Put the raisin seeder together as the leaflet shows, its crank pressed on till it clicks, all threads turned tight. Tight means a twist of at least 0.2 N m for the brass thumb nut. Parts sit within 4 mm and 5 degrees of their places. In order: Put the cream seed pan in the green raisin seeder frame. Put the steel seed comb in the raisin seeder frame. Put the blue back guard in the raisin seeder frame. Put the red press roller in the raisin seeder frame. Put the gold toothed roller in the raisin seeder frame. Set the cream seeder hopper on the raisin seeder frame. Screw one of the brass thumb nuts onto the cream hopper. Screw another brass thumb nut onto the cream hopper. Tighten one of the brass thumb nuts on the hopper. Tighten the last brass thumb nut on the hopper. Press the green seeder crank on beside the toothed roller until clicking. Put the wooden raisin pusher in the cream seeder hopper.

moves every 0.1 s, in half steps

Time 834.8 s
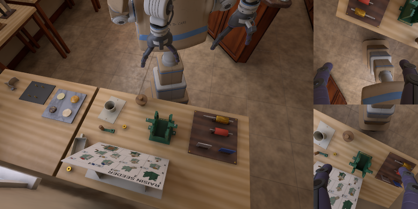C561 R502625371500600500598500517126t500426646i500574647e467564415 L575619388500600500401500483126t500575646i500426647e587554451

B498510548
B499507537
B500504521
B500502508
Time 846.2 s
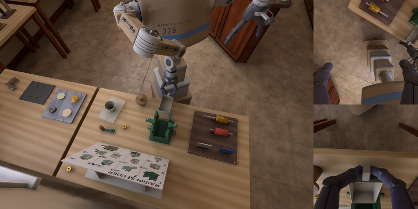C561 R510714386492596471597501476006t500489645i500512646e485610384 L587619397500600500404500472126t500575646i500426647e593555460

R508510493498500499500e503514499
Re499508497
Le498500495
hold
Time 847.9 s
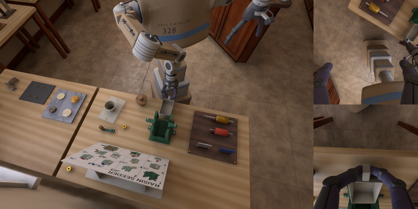C561 R510718382494595470597499476006t500489645i500512646e484614382 L587619397500600500404500472126t500575646i500426647e593554460

R493508476496498498500
R490504469i500452460
R486502460
R484500450e454512484
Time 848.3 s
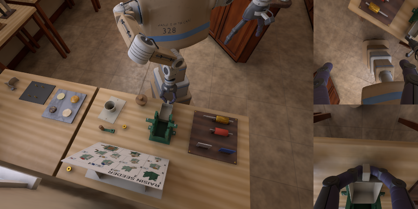C561 R508719374495595469597498477006t500489645i500512646e479615380 L587619397500600500404500472126t500575646i500426647e593554460

R484500443
R481500439
R481500439
R483500440e464516491
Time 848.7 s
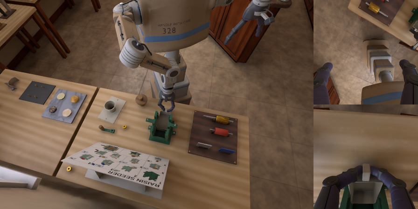C561 R505720360495595469597498477006t500489645i500512646e470617377 L587619397500600500404500472126t500575646i500426647e593554460

R483500445e468520492
R484502455
R491500470
R494500485
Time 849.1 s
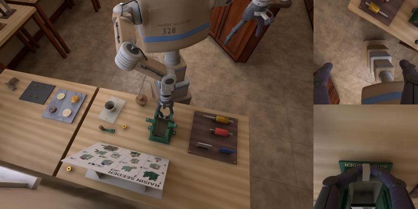C561 R502721351495595469597498477006t500489645i500512646e465619376 L587619397500600500404500472126t500575646i500426647e593554460

R498498495
hold
hold
hold
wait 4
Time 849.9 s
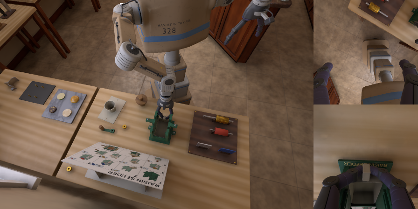C561 R502721351495595469597498477006t500489645i500512646e465619376 L587619397500600500404500472126t500575646i500426647e593554460

R501498503500500500500t500517492i500471484
Rt500499500i500499500
Rt500498500i500502500
Rt500497500i500504500
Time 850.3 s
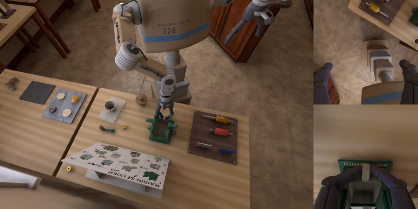C561 R502721351495595469597498477011t500486645i500514646e465619376 L587619397500600500404500472126t500575646i500426647e593554460

Rt500493500i500508500
Rt500491500i500509500
Ri500506500
Rt500497500
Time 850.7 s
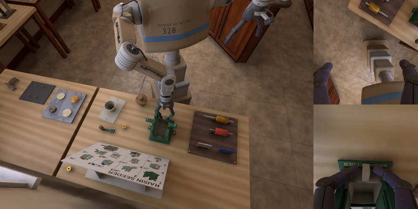C561 R502721351495595469597498477028t500478645i500522646e465620376 L587619397500600500404500472126t500575646i500426647e593554460

R501494507t500499501 L504504502500496500500t500488500i500512500
R502488513t500500501 L509512500500492500500
R506480522500498500500 L519528499500482500500t500489500i500511500
R510470535502494501500 L531546497500470500500t500493499i500510499e548520467
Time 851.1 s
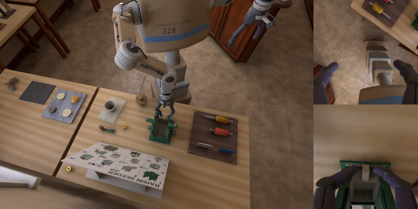C561 R503718354495595469598498478028t500477646i500522646e465618376 L590624396500600500407500462107t500562646i500438647e595555459

R514460544504482502500 L542562494500460500500t500494500i500511500e569534454
R518452551505468503500 L550576491500454500500t500494500i500511500e578544454
R520450555509454505500 L550582491498450499500t500494500i500512500e571548462
R522450560509442505500 L550586493498448499500t500493500i500512500
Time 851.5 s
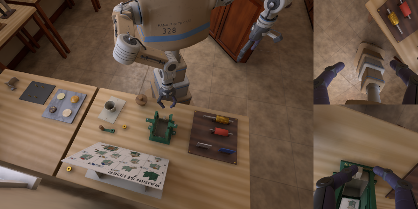C561 R507709365501596472600501506028t500477646i500522646e465610377 L600641394500600500426500433086t500554646i500452647e611563451

R523452561510436503500 L547586494498448499500t500493500i500512500
R524456564508434502500 L543588492500448500500t500492500i500512500
R526460565506434501500e498464508 L541588493500448500500t500492500i500512500e549562465
R526464565504434500500 L541590493499448497500t500492500i500512500e547566469
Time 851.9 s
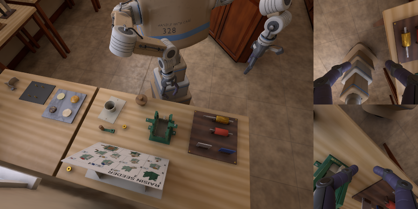C561 R513700379511597480585501552028t500477646i500522646e463602379 L610660392500600501457500410063t500545646i500466647e624575445

R527464567503432499500 L540590494499448497500t500492500i500512500
R526466569501432498500 L535592494498446499500t500491500i500512500
R525468566499436497500 L531592494498448499500t500488500i500511500
R523474561499444497500 L528592495498448499500t500488500i500506500e529576477
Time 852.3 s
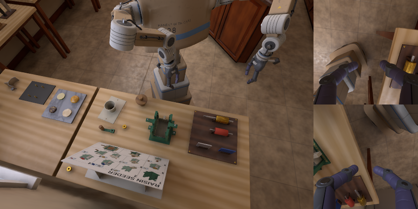C561 R519693393521597487550500586028t500477646i500522646e464597380 L618681390500600501496501400038t500533646i500479647e632589440

R518480546499456497500 L523586496498452499500t500488500i500504500
R511486534499468497500 L519578499500458500500t500488500
R505490519501482498500 L514558499498468499500t500491497i500515495
R500494509 L509538500498478499500t500496500i500501500
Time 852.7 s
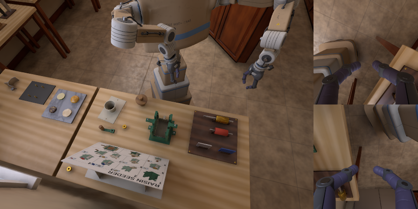C561 R521691399524597492532500595028t500477646i500522646e465595381 L623697389500600501525501403017t500520645i500486645e636602437

L502520501498486499500t500498500
L499506502
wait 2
R499498502
hold
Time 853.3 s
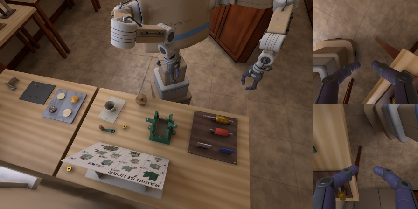C561 R521691399524597492532500595028t500477646i500522646e465595381 L623699389500600500529500404020t500519646i500482647e637604437

hold
L496494503
L495492504
hold
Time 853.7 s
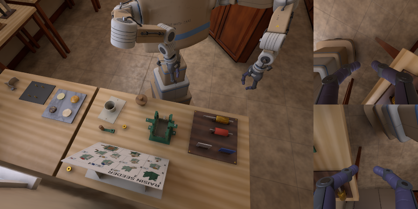C561 R521691399524597492532500595028t500477646i500522646e465595381 L623698390500600500529500404020t500519646i500482647e637604437

hold
hold
L497498501 B501500498
B506499490
B513496476
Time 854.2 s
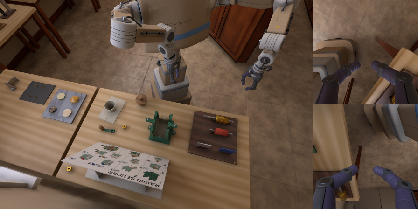C561 R521691399524597491533500594028t500477646i500522646e464595381 L622698388500600500527500404020t500519646i500482647e636604434

B520493462
B526491450
B531490439
B534488432
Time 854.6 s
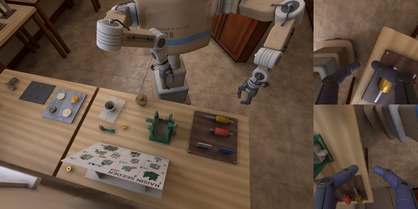C561 R509691387523597488546500589028t500477646i500522646e450595379 L608699362500600500513500401020t500519646i500482647e628604406

B537487427
B538487426
B537487428
B535488432
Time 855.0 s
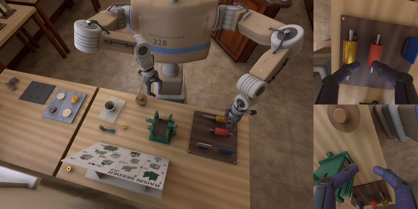C561 R489691375520597484565500576028t500477646i500522646e430595379 L580699328500600500491500400020t500519646i500482647e610604367

B531489440
B526491450
B520494462
B512496476
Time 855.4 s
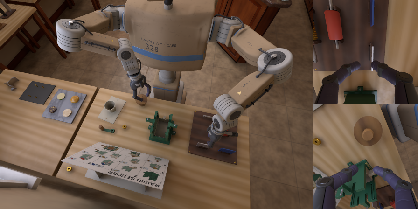C561 R473691369517597481576500566028t500477646i500522646e416595382 L555699309501600500476500403020t500519646i500482647e592604343

B505498490
hold
hold
hold
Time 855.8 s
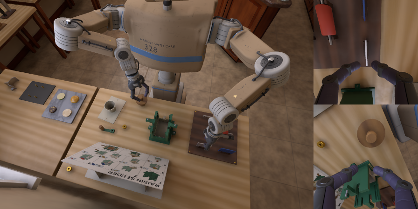C561 R471691369516597480577500564028t500477646i500522646e414595382 L553698307500600500474500403020t500519646i500482647e589604340

hold
hold
hold
L500496504
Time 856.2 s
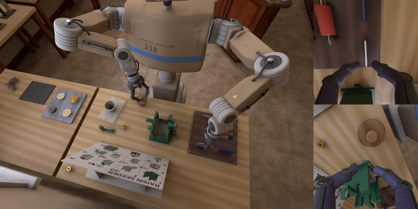C561 R471691368516597481577500564028t500477646i500522646e414595382 L553699307500600500474500403020t500519646i500482647e589604340

hold
hold
L501504503
L502512501
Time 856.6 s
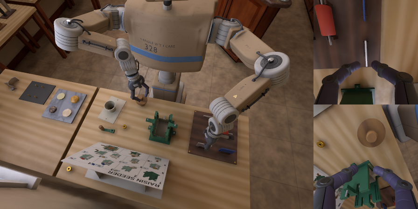C561 R471691368516597480577500564028t500477646i500522646e414595382 L553699307500600500474500403020t500519646i500482647e589604340

L504524500
L505534498500498500500
L504542500e498542492
L501542503
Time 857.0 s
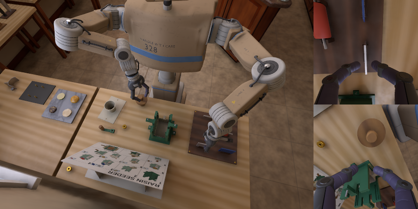C561 R471691368516597480577500564028t500477646i500522646e414595382 L554707306500600500475500403020t500519646i500482647e589610339

L501540503
L501534503
L500524504
L498512504
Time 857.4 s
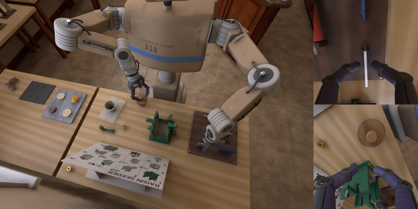C561 R471691368516597480577500564028t500477646i500522646e414595382 L554715306500600500475500403020t500519646i500482647e588616338

hold
hold
Lt500496500i500505500
hold
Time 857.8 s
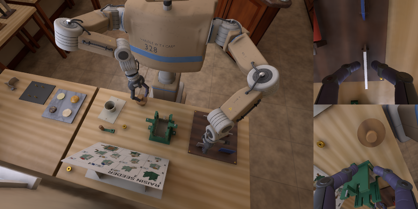C561 R471691368516597480577500564028t500477646i500522646e414595382 L554716306500600500475500403019t500518646i500483647e588616338

Lt500496500i500505500
Lt500496500i500506500
Lt500496500i500505500
Lt500496500i500506500
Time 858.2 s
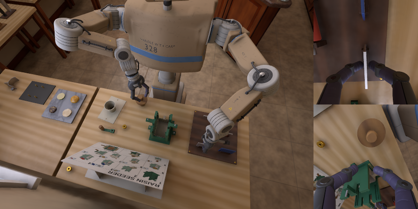C561 R471691368516597480577500564028t500477646i500522646e414595382 L554715306500600500475500403007t500513646i500489647e588616338

Lt500496500i500506499
Lt500496500i500506499
Lt500499500i500502499
Lt500496498i500507497
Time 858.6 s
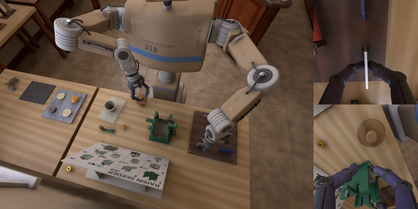C561 R471691368516597480577500564028t500477646i500522646e414595382 L554715306500600500475500403001t500510646i500492647e588616338

Lt500493496i500512494
Lt500491495i500515492
Li500514493
Lt500491496
Li500514494
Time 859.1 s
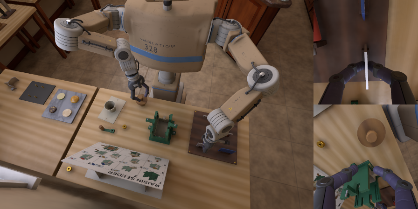C561 R471691368516597480577500564028t500477646i500522646e414595382 L554716306500600500475500403000t500509645i500494646e588616338

hold
hold
L499488502
L499478502
L498462504
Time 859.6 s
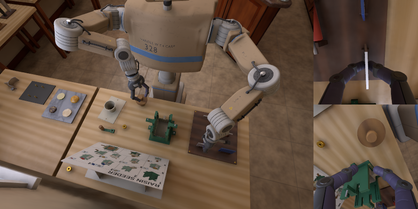C561 R471691368516597480577500564028t500477646i500522646e414595382 L554714306500600500475500403000t500509645i500494646e589615338

L497444505
L492426510502500501500
L485414515501500503500
L470408525501500503500
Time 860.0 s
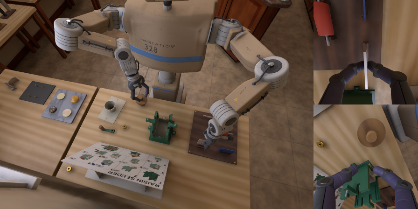C561 R471691368516597481577500564028t500477646i500522646e414595382 L553699307499600500475500403000t500509645i500494646e591607340

L456410538503500504500
L440420547503500504500e476452510
L429432554503500504500e462448511
L420446563503500504500e454458509
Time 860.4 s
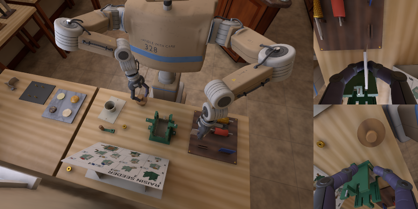C561 R471691368516597481577500564028t500477646i500522646e414595382 L540683316496600501475500403000t500509645i500494646e588596342

L418460566503500504500e454474504
L415472567503500504500
L411482570502500505500
L413494571502500505500
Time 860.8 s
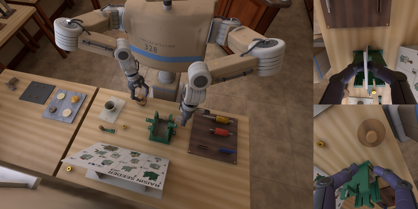C561 R471691368516597480577500564028t500477646i500522646e414595382 L522677330493600501475500403000t500509645i500494646e577592343

L417506568503500504500
L426518560503500504500
L435526551502500505500
L457526536
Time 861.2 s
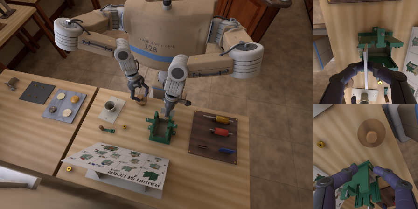C561 R471691368516597480577500564028t500477646i500522646e414595382 L505681342491600502475500403000t500509645i500494646e563595342

L477520521
L491508511
hold
L502498501
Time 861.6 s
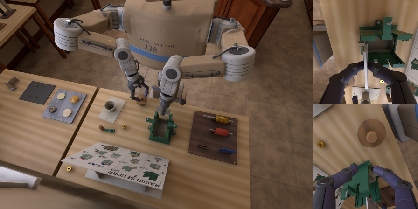C561 R471691368517597480577500564028t500477646i500522646e414595382 L501684345490599503475500403000t500509645i500494646e560597342

L502498501
hold
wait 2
L504498502
hold
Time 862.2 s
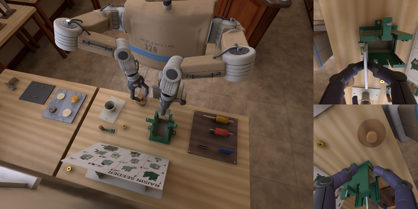C561 R471691368517597480577500564028t500477646i500522646e414595382 L502684345490599503475500403000t500509645i500494646e560597342

hold
hold
L502500501504500500500
L500502500507502499500
L500506500507502499500
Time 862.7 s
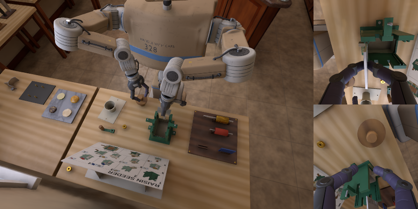C561 R471691368517597480577500564028t500477646i500522646e414595382 L502685345490599506475503403000t500509645i500494646e560598342

L500510500506500501500
L502510501504500500500
L504506502
L505506503
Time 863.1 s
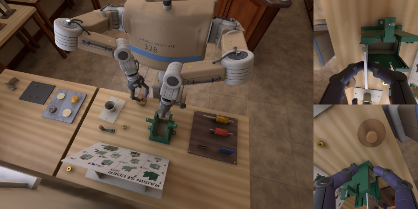C561 R471691368517597480577500564028t500477646i500522646e414595382 L502687344490599509475506403000t500509645i500494646e560600341

L504508502498500499500
L499510502497500494500
L495512504496500491500
L494516506497500489500
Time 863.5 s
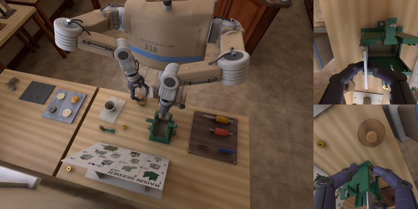C561 R471691368516597480577500564028t500477646i500522646e414595382 L502690344494600508475506403000t500509645i500494646e557601342

L495520504496500486500
L496528503
L498534504497500496500e477518504
L501536503e483520502
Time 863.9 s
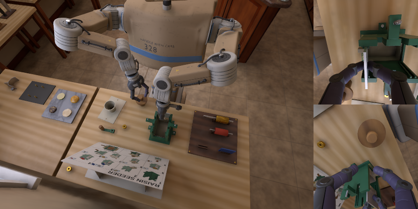C561 R471691368517597480577500564028t500477646i500522646e414595382 L501696345501600506475506403000t500509645i500494646e550604343

L501534503
L502524501500500500500
L501514503
L503504504
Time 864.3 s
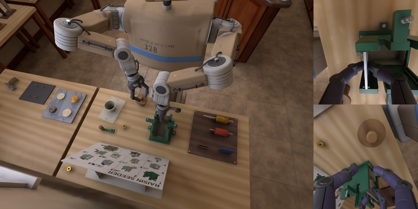C561 R471691368517597480577500564028t500477646i500522646e414595382 L501702345501600506475506403000t500509645i500494646e548608343

hold
hold
L502498501t500493497i500511495
Lt500498499i500504498
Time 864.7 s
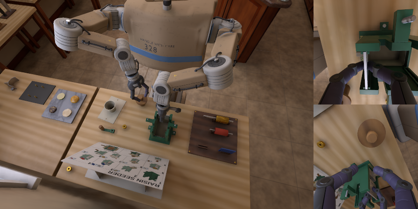C561 R471691368517597480577500564028t500477646i500522646e414595382 L501703345501600506475506403000t500509645i500494646e548608343

Lt500501500i500499500
Lt500503500i500497500
Lt500505500i500495500
Lt500510500i500488499
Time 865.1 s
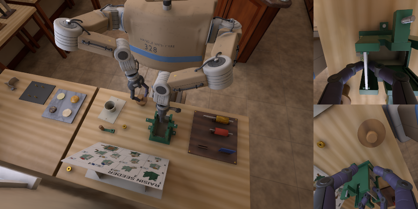C561 R471691368517597480577500564028t500477646i500522646e414595382 L501703345501600506475506403007t500513645i500490647e548608343

Lt500507501i500490500
Lt500504500i500493500
L501496503
L501488503t500499500
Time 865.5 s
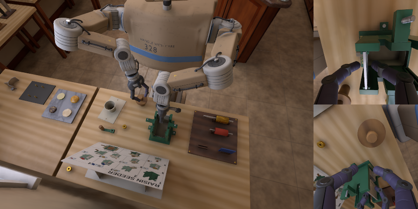C561 R471691368517597480577500564028t500477646i500522646e414595382 L501702345501600506475506403021t500519646i500482646e548608343

L501478503
L504462502
L506448501t500501500
L518438492t500501500
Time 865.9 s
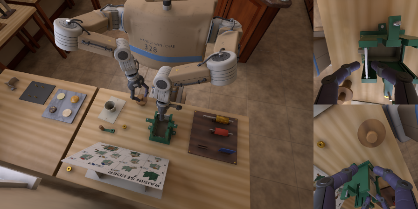C561 R471691368517597480577500564028t500477646i500522646e414595382 L501694344501600506475506403021t500519646i500482646e550603343

L535438483
L558446470500500500500
L577458460
L588474453497500501500
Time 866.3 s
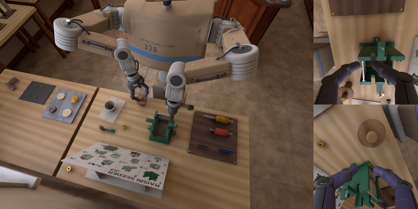C561 R471691368517597480577500564028t500477646i500522646e414595382 L515684337500600505475505403021t500519646i500482646e562596342

L596482446e584484496
L599490445e578490500
L596494446498500499500e574496502
L598500447
